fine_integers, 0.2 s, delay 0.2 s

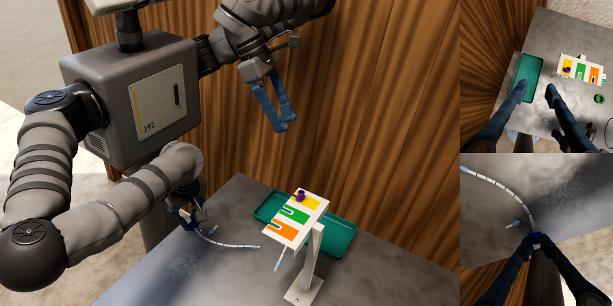R 271 -90 58, -12 14 -98, -23 -97 -10, 13. L 425 91 350, 50 9 -86, 17 -98 0, 36. Camera 746 -508 759, -50 62 -60, 78 62 0
27136,-8982,5822,-29929,3448,2121,1347,42514,9063,34997,-29773,-2600,-8094,3646

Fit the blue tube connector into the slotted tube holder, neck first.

29804,-9058,9702,-26926,6336,3927,43,42514,9053,34998,-29760,-2621,-8087,3646
